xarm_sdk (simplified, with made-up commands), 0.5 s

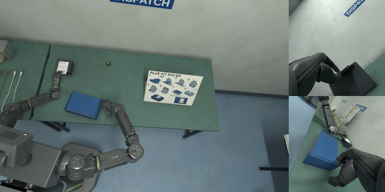R 480 -183 945, 3 8 -100, 37 93 9, 40, tips 13 13 105, 18 66 106, 3 66 105, -11 66 102, -23 68 92. L 675 260 879, 85 19 -49, -48 -10 -87, 0, tips 13 -34 104, 14 -46 106, 5 -37 57, -8 -33 51, -17 -33 46. Base. Camera 139 -413 2227, 38 -1 -93, 26 -96 12
right.set_servo_cartesian([479.5, -183.0, 945.1, 175.0, 0.0, 158.4])
right.set_gripper_position(418)
right.move_thumb(12.6, 13.5, 104.5)
right.move_index(18.0, 65.7, 105.6)
right.move_middle(3.2, 65.8, 105.1)
right.move_ring(-10.7, 66.1, 102.2)
right.move_little(-22.6, 68.0, 92.0)
left.set_servo_cartesian([674.7, 259.7, 878.5, -119.6, 0.3, -77.3])
left.set_gripper_position(0)
left.move_thumb(12.6, -34.2, 103.6)
left.move_index(13.6, -45.5, 105.8)
left.move_middle(5.3, -36.5, 57.2)
left.move_ring(-8.1, -33.5, 51.4)
left.move_little(-17.5, -32.8, 46.3)
base.move(0.0, 0.0, 0.0)

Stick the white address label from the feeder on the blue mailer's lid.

right.set_servo_cartesian([479.4, -183.0, 945.2, 175.0, 0.0, 158.4])
right.set_gripper_position(414)
right.move_thumb(12.2, 13.3, 104.9)
right.move_index(18.0, 64.9, 105.7)
right.move_middle(3.2, 65.9, 105.1)
right.move_ring(-10.7, 65.9, 102.1)
left.set_servo_cartesian([668.0, 258.2, 910.7, -119.8, 0.3, -77.3])
left.move_thumb(13.3, -39.1, 102.2)
left.move_index(14.7, -37.5, 103.1)
left.move_middle(5.3, -36.6, 55.1)
left.move_ring(-8.1, -34.0, 49.8)
left.move_little(-17.5, -33.5, 44.6)
base.move(-0.2, -0.1, 0.0)
